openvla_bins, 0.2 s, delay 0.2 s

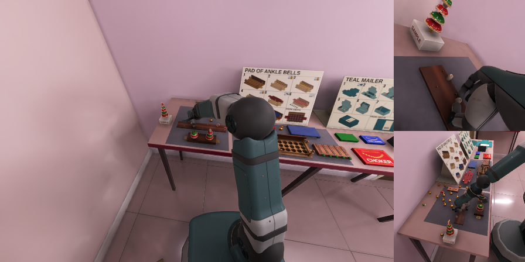R -33 -45 846, -2 65 76, -31 -73 61, 8, tips 18 31 106, 18 63 108, 6 44 74. Base. Camera 579, 0 -70 -72

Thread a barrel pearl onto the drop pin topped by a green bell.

128 128 128 128 128 128 1 128 133 128 128 124 128 128 128 128 128 128 128
